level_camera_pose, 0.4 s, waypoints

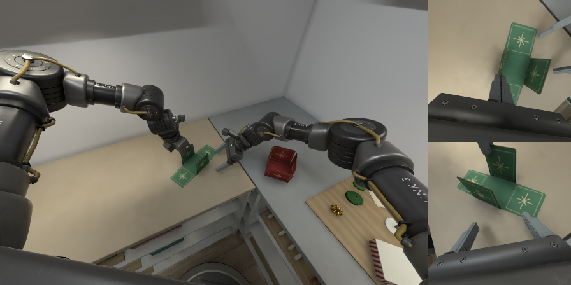R 19 590 451, -67 74 -2, -2 1 100, 96. L -137 541 455, 16 97 20, 80 -1 -60, 0. Base. Camera 1422, 0 73 69, 100 0 0
R505647363433574498498501600096 L466635364516597520580499440000 B500500500

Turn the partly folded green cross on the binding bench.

R508648363433574495494501600096 L471635370525597506526499404000
